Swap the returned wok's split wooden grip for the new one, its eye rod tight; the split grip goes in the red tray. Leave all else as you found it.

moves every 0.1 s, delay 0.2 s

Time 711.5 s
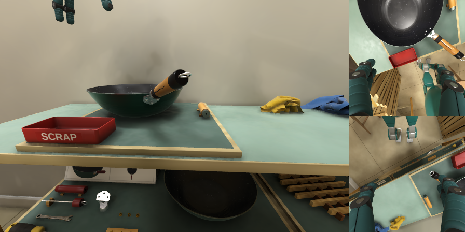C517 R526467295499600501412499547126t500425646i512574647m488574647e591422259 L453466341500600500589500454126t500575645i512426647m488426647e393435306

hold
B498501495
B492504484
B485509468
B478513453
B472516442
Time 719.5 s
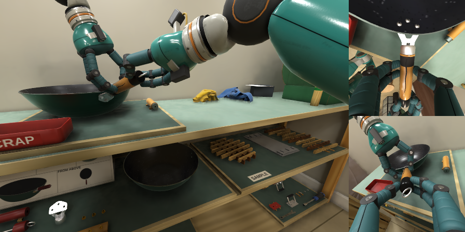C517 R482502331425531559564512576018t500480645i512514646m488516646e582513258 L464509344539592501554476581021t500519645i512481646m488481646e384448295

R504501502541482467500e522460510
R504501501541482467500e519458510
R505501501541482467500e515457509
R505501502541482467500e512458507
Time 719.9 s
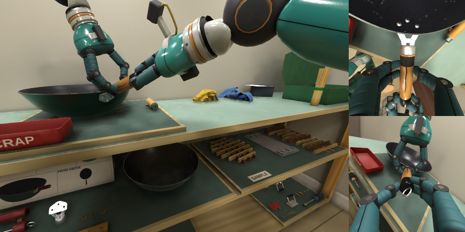C518 R481502331425531559530438572018t500480645i512514646m488516646e591497262 L464509345539592501554476581021t500519645i512481646m488481646e384448295

R505500502541483467500e508458506
R506500502541483467500 L498500498
R506500502541483467500
R506500503541483467500
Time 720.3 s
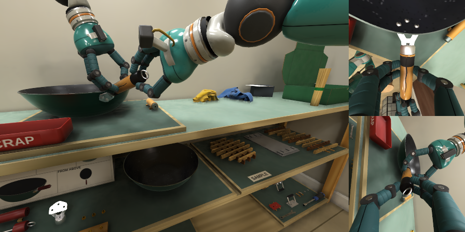C518 R481502331425531559477405521018t500480645i512514646m488516646e594480265 L464509345540592501553476581021t500519645i512481646m488481646e384448295

R506499503541483466500
R506498503541483466500
R506498503541483467500
R506498503541484467500
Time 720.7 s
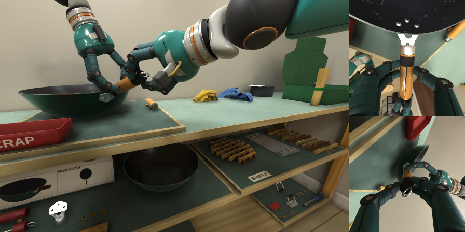C518 R481503330425531558442428463018t500481645i512514646m488516646e593471267 L464509345540592501553476581021t500519645i512481646m488481646e384448295

R506498503541484466500
R506497503541484466500e491468501
R506497503541484467500e491470500
R506497503542484467500e489471500
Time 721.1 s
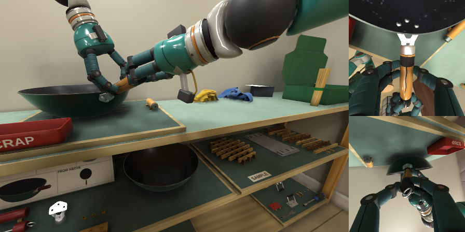C518 R481503330425532558441507419017t500481645i512515646m488517646e589457268 L464509345540592501553476581021t500519645i512481646m488481646e384448295

R506497503542484467500
R506496503542484467500
R506496503542484467500
R506496503542484467500
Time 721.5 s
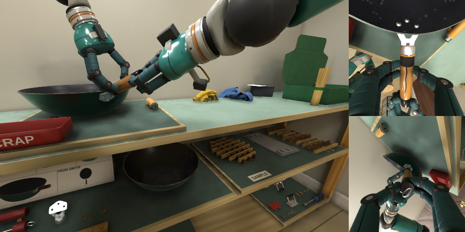C518 R481503330425532558476568431017t500481645i512515646m488517646e585448268 L465508345540592501553476581021t500519645i512481646m488481646e384448295

R506496503542484467500
R506496503541484468500t500527486i500479490m500477490e475469496
R506496503537486471500t500510496i500493497m500492497e473472496
R506496503530488476500t500499500i500501500m500501500e480480496
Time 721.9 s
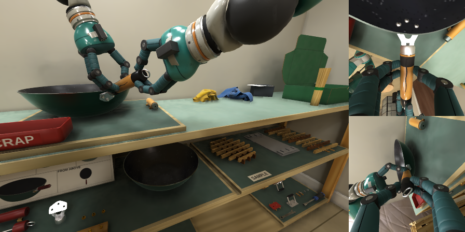C518 R481503330425532558529595486017t500481645i512515646m488517646e577437268 L465508345540592501553476581021t500519645i512481646m488482646e384448295

R506497503518494486500t500499500i500502500m500502500e492490497
R504497503507499495500t500498500i500504500m500503500
R500500500t500497500i500506501m500504500
Rt500493500i500510500m500507500
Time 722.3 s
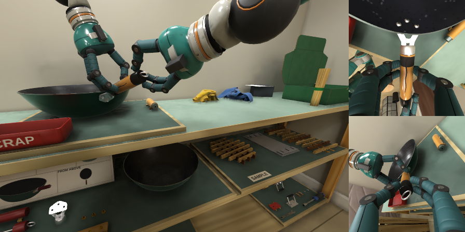C517 R483502331426531559557575532022t500478645i512515646m488519646e569429267 L464509344539592501553476581021t500519645i512481646m488481646e384448295

Ri500508500
Rt500497500i500506500m500504500
R499500500 Lt500464479i500530485
hold
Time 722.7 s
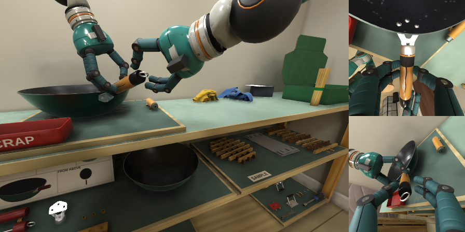C517 R482502331426532559558575532036t500472645i512524646m488525646e569429267 L464509344539592501554476581021t500519645i512481646m488481646e384448295

R499500500
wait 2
R499501500488505510500
R499501500475511521500
R500501500466514527500
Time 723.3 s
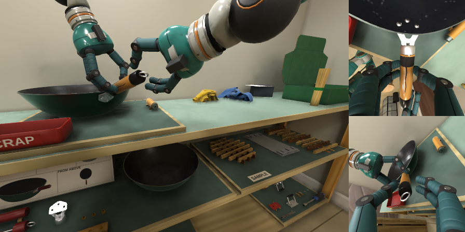C517 R482502331426532559557577530037t500472645i512526646m488526646e570430267 L464509344539592501554476581021t500519645i512481646m488481646e384448295

R500501500462516531500
R500501500460517533500e523525501
R500501499460517533500
R499501499460517532500
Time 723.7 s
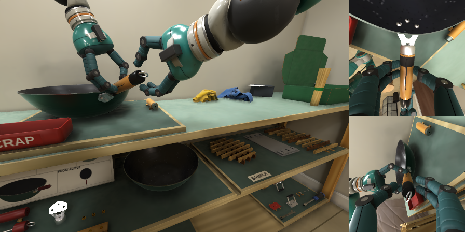C517 R482502331426532559526595482037t500472645i512526646m488526646e579439268 L464509344539592501554476581021t500519645i512481646m488481646e384448295

R499501500460518532500 Lm500530485
R499500500460518532500
R499500500460518533500m500497499
R500501500460518533500m500496499
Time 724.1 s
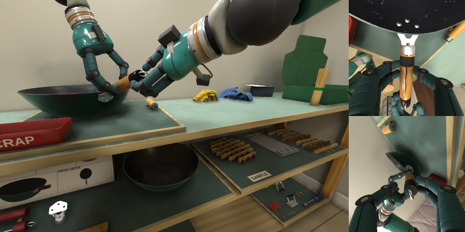C517 R482503331426532559472565429038t500472645i512526646m488529647e586449268 L464509344539592501554476581021t500519645i512481646m488481646e384448295

R500501500460517532500
R499500500460517532500m500496499
R499500500460518532500m500497500
R500501500460518532500m500500501
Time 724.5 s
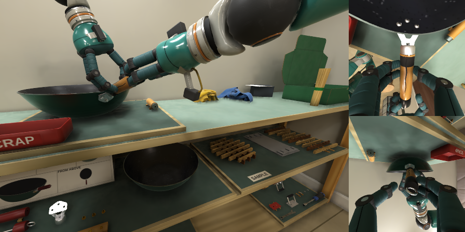C517 R482502331425532559435482426038t500472645i512527647m488527646e592462267 L464509344539592501554476581021t500519645i512481646m488481646e384448295

R499501499460518533500i500498500e505528497
R499501499460518532500m500501500
R498501499460517532500
R498501500460517532500
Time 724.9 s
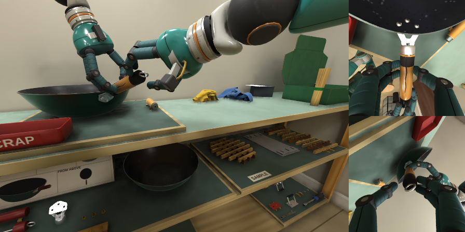C517 R482502331426532559446419476037t500472645i512527647m488526647e594474266 L464509344539592501554476581021t500519645i512481646m488481646e384448295

R499501500460518532500
R498501499460518532500i500501500
R498501499460518532500t500503500i500496500m500496500e491540492
R498500499460518532500t500504500i500495500m500495500
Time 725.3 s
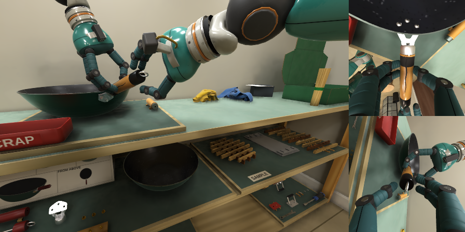C517 R482502331425532559487407534037t500472645i512526647m488526646e593486264 L464509344539592501554476581021t500519645i512481646m488481646e384448295

R498500499460518532500t500504500i500495500
R499500500460518531500t500504500i500495500m500495500
R499499500460518531500t500504500i500495500m500495500e479534490
R498499500460518532500t500499500i500495500
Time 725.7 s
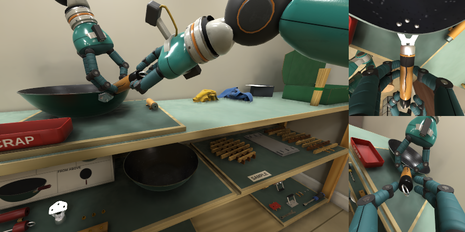C517 R482503331425532559545459579029t500476645i512521647m488522646e586508259 L464509344539592501554476581021t500519645i512481646m488481646e384448295

R498499500461518531500t500499500i500495500m500495500
R499500500464516528500i500495500m500495500
R499500500473512522500i500495500m500500501e480518492
R499501499496502504500t500508498i500495498m500494498
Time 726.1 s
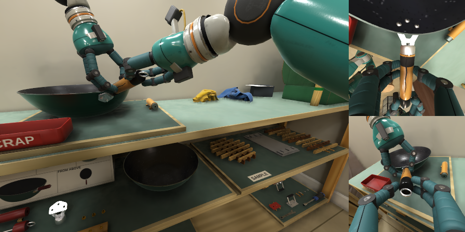C517 R482502331426532559567533567024t500475645i512516647m488517647e574522255 L464509344539592501554476581021t500519645i512481646m488481646e384448295

R499501499519492485500t500523491i500485492m500483492
R499501499533486474500t500534482i500475486m500473486
R500501499539483469500t500536480i500472485m500471485e529469512
R501502499541482467500m500471485
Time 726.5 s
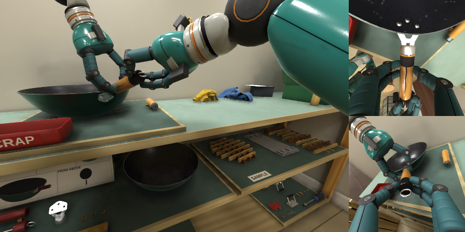C517 R482502331426531559567537564020t500478645i512513646m488516647e575521255 L464509344539592501554477581021t500519645i512481646m488481646e384448295

R502502500541481467500
R502502500541481467500e523461510
R503502500541482467500
R503502500542482466500e517458509
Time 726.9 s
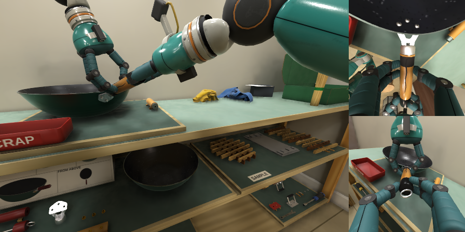C517 R481502331425531559548463580017t500479644i512513645m488515646e586508260 L464509344539592501554476581021t500519645i512481646m488481646e384448295

R503502500542482466500
R504502500541482466500
R504502500541482466500 Lt500464480
R504501500541482466500e505456506
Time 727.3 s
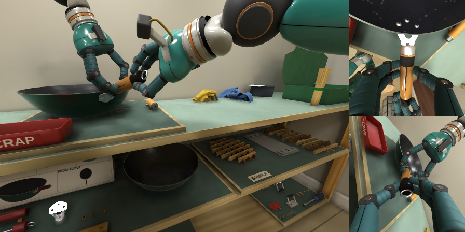C517 R481502330425530559491407537017t500479644i512513645m488515646e593488264 L464509344539592501554476581021t500519645i512481646m488481646e384448295

R505501500541482466500
R505501500541482465500
R505501500541482465500
R505500500541483466500
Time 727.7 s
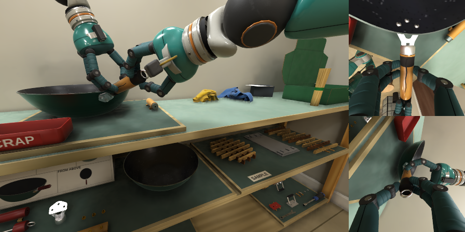C517 R480502330425530559450416479017t500479644i512513646m488515646e593476266 L464509344539592501554476581021t500519645i512481646m488481646e384448295

R505500500541483466500
R505499500542483466500
R504499500542483466500
R504498500542483466500
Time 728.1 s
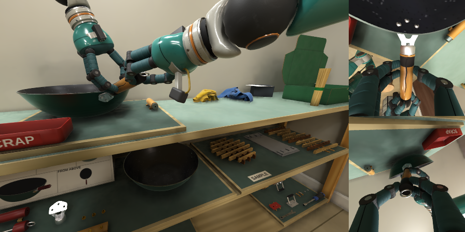C518 R480503329425531558435476428017t500479644i512513646m488515646e591464268 L464509344539592501554476581021t500519645i512481646m488481646e384448295

R504498500542483465500e488465500
R504498500542483465500e485465500
R504497499542483466500e484468499
R504497499541483466500e483468498
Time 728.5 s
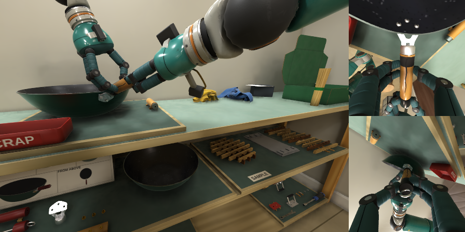C518 R480503329425531558469561427017t500479644i512513646m488515646e585449269 L464509344539592501554476581021t500519645i512481646m488481646e384448295

R504497499541483466500e480467497
R503497499542482466500e475468497
R503498498542482467500t500527487i500479490m500477490
R503497499537485470500t500510496i500492497m500492497
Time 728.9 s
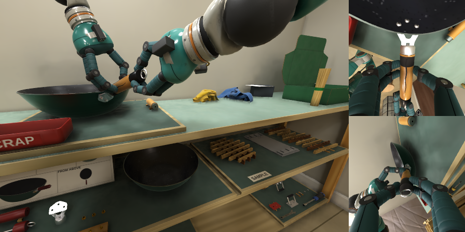C518 R480504329425532558515594468017t500480644i512513646m488516646e579440268 L464509344539592501554476581021t500519645i512481646m488481646e384448295

R503497499531488475500t500499500i500501500m500501500
R503497499519492485500t500498500i500502500m500502500
R503498499507497494500t500497500i500502500m500502500
Rt500496500i500503499m500503499
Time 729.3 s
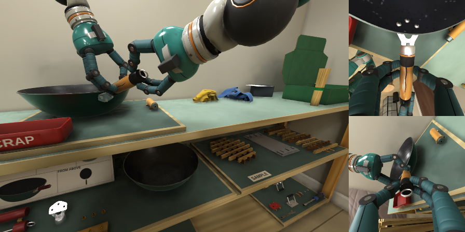C517 R480504329425531559554580526020t500478644i512514646m488517647e568430267 L464509344539592501554476581021t500519645i512481646m488481646e384448295

Rt500494500i500511499m500508499
Rt500496501i500510500m500508500
Rt500499501m500505500
R501501501
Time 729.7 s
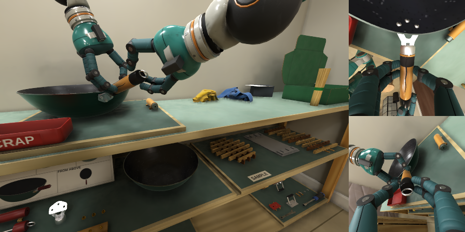C517 R480503329425531559557575533030t500474644i512519646m488522646e567428267 L464509344539592501554476581021t500519645i512481646m488481646e384448295

R501501501
R501501501
hold
hold
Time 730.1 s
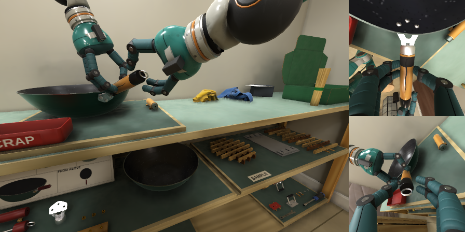C517 R481503329425532559557575533037t500473645i512526646m488527646e567428267 L464509344539592501554476581021t500519645i512481646m488481646e384448295

hold
R500500500488505510500
R500501500475511521500
R501501501466515527500
R500501500462516531500
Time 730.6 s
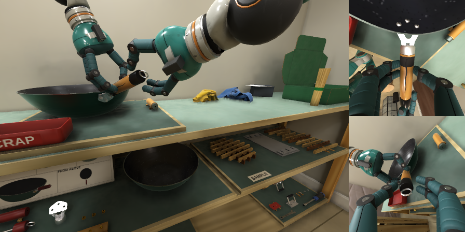C517 R481503329425531559551584519037t500473645i512526646m488527646e572432268 L464509344539592501554476581021t500519645i512481646m488481646e384448295

R499501500460517533500 Lt500465481i500531484m500530484
R500501500459517533500
R500500501460517532500
R500501501460518532500e514525500
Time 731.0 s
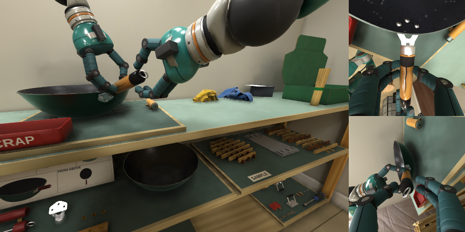C517 R481503329426531559512593466037t500473645i512526646m488527646e581442268 L464509344539592501554476581021t500519645i512481646m488481646e384448295

R500501500460518533500
R500501500460517533500
R500501501460517532500e509524499
R499500501460518532500
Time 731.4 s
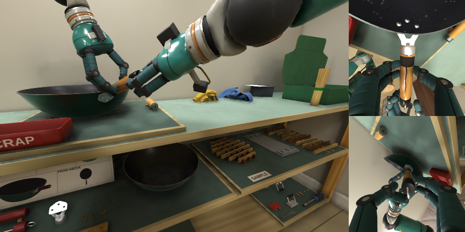C517 R481503329426532559454540421037t500473645i512526646m488527646e590456268 L464509344539592501554476581021t500519645i512481646m488481646e384448295

R499500500460518532500
R500501500460518532500e507525497
R500501501460518532500
R499501501460517532500
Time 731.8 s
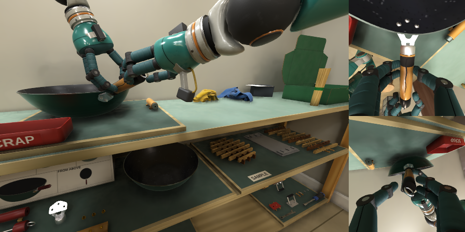C517 R482503330426532559433463435037t500473645i512526646m488527646e593466267 L464508344539592501554476581021t500519645i512481646m488481646e384448295

R499501500461517532500
R500500500461518532500e502533495
R499500500460518532500
R499500500460518532500
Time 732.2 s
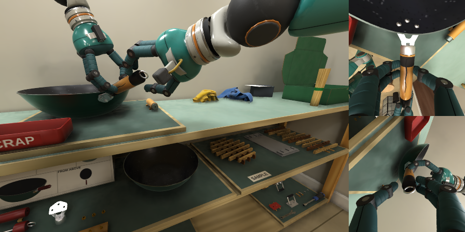C517 R482503330425532559456411492037t500473645i512526646m488527646e594480265 L464509344539592501554476581021t500519645i512481646m488481646e384448295

R499500500460518532500
R499500500460518532500t500504500i500496500m500497500e490539491
R498500500460517532500t500505500m500496500
R498500500460517532500t500505500i500496500m500496500
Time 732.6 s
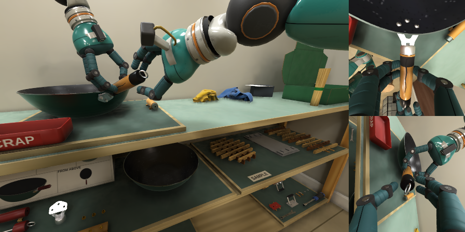C517 R482503330426532559500412548037t500473645i512526646m488527646e593493263 L464509344539592501554476581021t500519645i512481646m488481646e384448295

R499501501460518532500t500505500i500496500m500496500
R499499501460518532500t500499500i500496500m500496500e477535490
R499499501460518531500t500499500i500496500m500496500
R499499501460518531500i500496500m500496500
